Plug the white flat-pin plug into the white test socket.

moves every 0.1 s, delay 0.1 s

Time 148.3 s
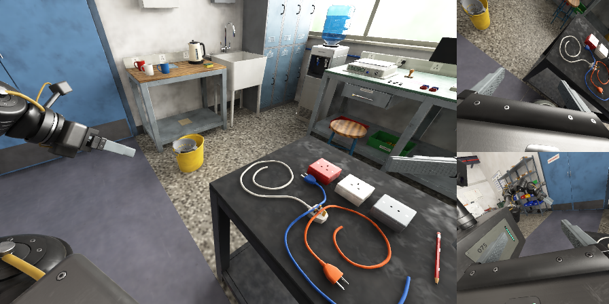C537 R546539289401507514515513598110e638587250 L422569342540573555589484457110e353524257 E525537

E365511
E385509
E416507
hold
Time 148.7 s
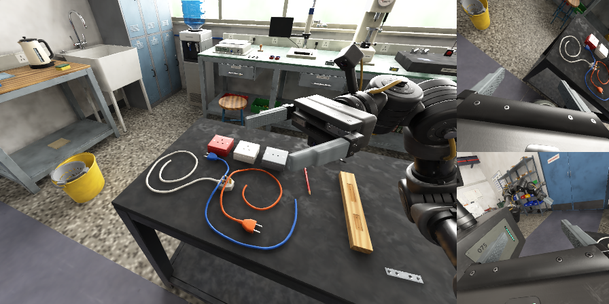C539 R508538305408507460461513591110e606586320 L374568286505573568598484510110e360523177 E493540

hold
hold
hold
hold
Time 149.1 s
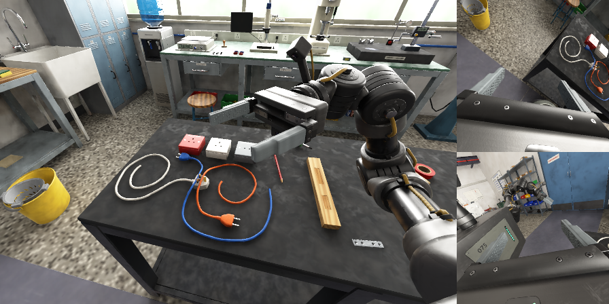C540 R499537305414507450451513586110e595586332 L368568271497573568597484521110e367523161 E487540

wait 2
R489507511497506497500 L497511516500508502500
R478513523494513493500 L495521531499515503500
R471516531493516491500 L494527540498519503500
R471517531493517491500 L496526539498519504500
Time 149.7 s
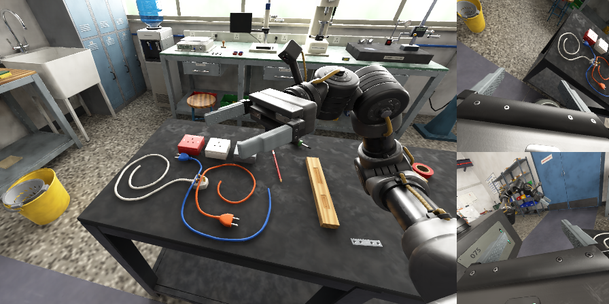C540 R494540310410509457459518589110e593585333 L367572277503574568599487511110e360526168 E487540

R473516529493517491500 L502522535499519504500
R475516528492517491500 L507519533500520504500
R475516528493517492500 L510518532499520504500
R476519529493518491484 L511519533499519505500
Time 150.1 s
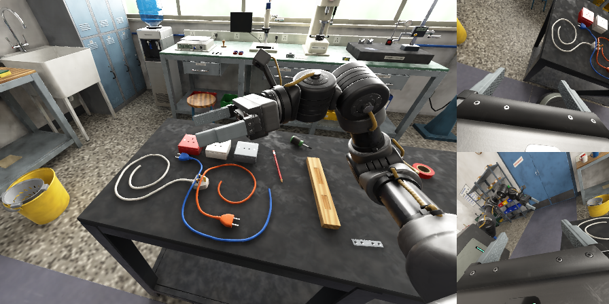C540 R483546322404517477483531593110e589582336 L367581292517575563598492483110e348534186 E487540

R479519527493517491500 L514519533499519504500
R482519525492517491468 L517518531499519504500e487565571
R485520522493517491500 L520517530499519504500e496546567
R486521521493517491468e488483507 L524515530499519505490e501524561
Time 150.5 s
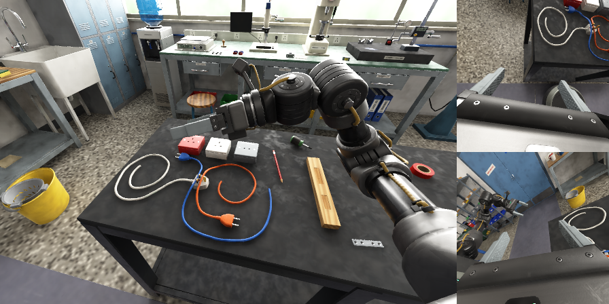C540 R475553332404528497509542590094e583578338 L373588305530577556590496457110e340557211 E487540

R488521521493517492500e494476507 L527514529498519505500e505507554
R488520521493517492482e493472507 L528513529498519504460e506497549
R489521519493517491500e490468507 L530513529499519504460e508497548
R490521517493517491500e486468506 L532514528499519504460e509493547
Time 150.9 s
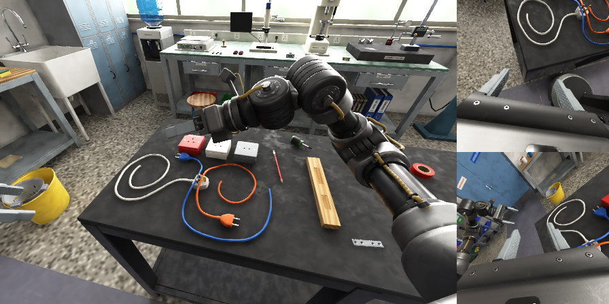C540 R469562341410540516535548580048e579570341 L383594317539581544575500434086e341563234 E487540

R493523514493517491500e487466505 L535513528499520504460e512488546
R497524511492517491500e487464505 L537512528499519504465e515485545
R500523507492516491500e486458502 L540511528499519504500e519482547
R501524505493516491500e482457501 L542511527499519504500e521478547
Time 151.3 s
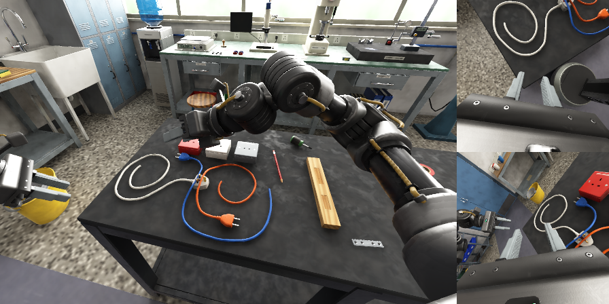C540 R465571347421553531559550564047e573557343 L398599329546583531553502415028e346559253 E487540

R501524505493516491500e480457499 L543510527499519504500e526475547
R500524504493517491500e474456496 L545509527499519504500e530472549
R501525503493517491500e471458494 L546509526499518504500e536472548
R503525500493516491500e469460492 L547508525499518504500e541478546
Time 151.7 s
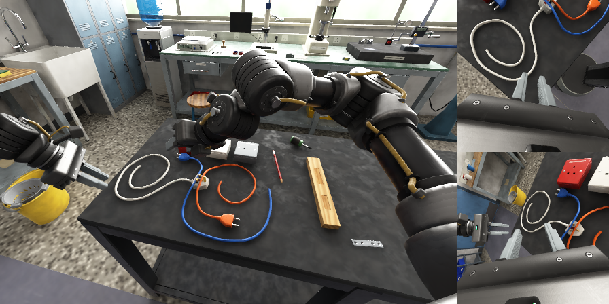C540 R465580349437566541577547543047e565540343 L415603340548586516528503404022e357549274 E487540

R505526496492516491500e467462489 L549507524499518504500e547481546
R507526492492517491500e465465487 L549507524500517504500e552482543
R508527489493517491500e463468485 L548507524500516504500e556485540
R509527487493516491500e461471483 L549506523499516503500
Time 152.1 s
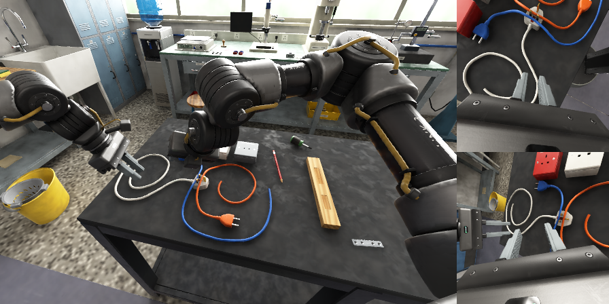C540 R467589349454576546589541522047e552525339 L433606349546589504505502400022e376541293 E487540

R509527486492516491500e462475482 L550505522499516503500e568487534
R509527486492516491500e463479481 L547505521500515503500e569486527
R508524487493514492500e467486483 L534504515500511502500
R506519490495512494500e475495489 L516502507500505501500
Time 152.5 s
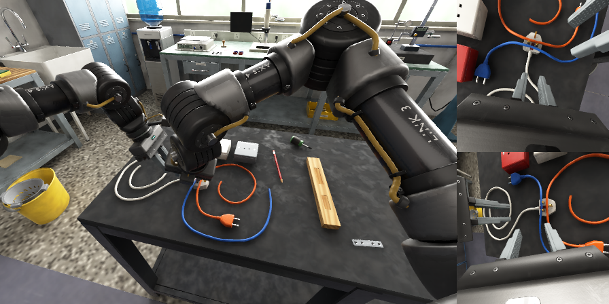C540 R471602343477586545596529493047e536515332 L455608360541591491479500402022e404535307 E487540

R504513492496508495500 L504501502
R502510494497505497500
hold
R501503499500501499500
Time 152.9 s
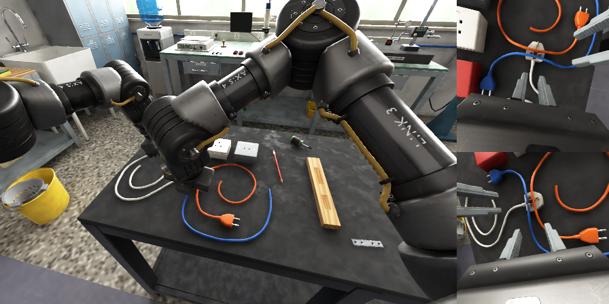C540 R473607340489590542595521480047e529515329 L460608362540591490475500403022e411535309 E487540

hold
hold
hold
hold
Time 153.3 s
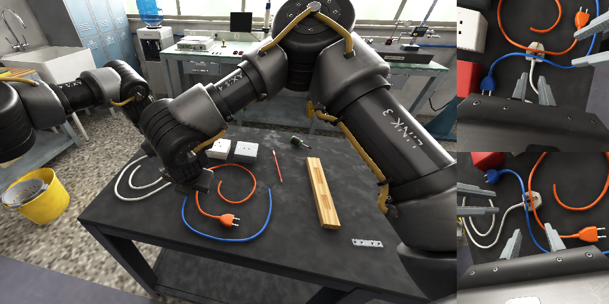C540 R473608340490590542596521479047e528515329 L459608362540591490475500403022e411535309 E487540

hold
R501501500 L500502500
L500502499
R500502500
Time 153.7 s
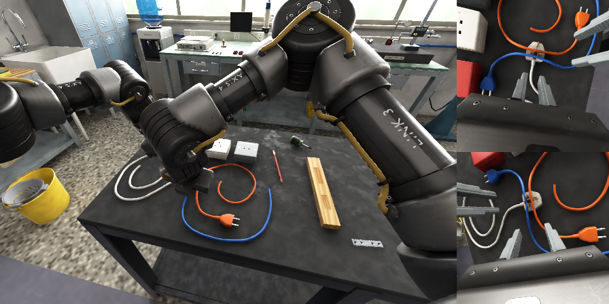C540 R473608340490590542595521479047e528515328 L459608362540591490475500403022e411535309 E487540

hold
hold
hold
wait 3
R499511506 L506514499
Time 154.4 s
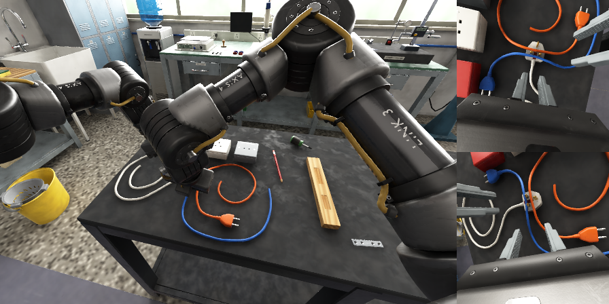C540 R473608340490590542596521479047e528515329 L459609362540591490475500403022e411535309 E487540

R498522511 L512526498
R498527513 L514531498
R498526512500500501500 L512527499
R498521509 L511523498
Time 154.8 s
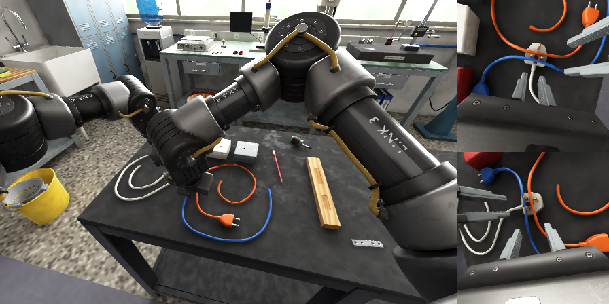C540 R472616344490590542596520479047e527521331 L464618361539591489475500403022e412540310 E487540

R499518508 L509519497
R499515507 L507515498
R499513505 L505513499
R499508503 L503508500
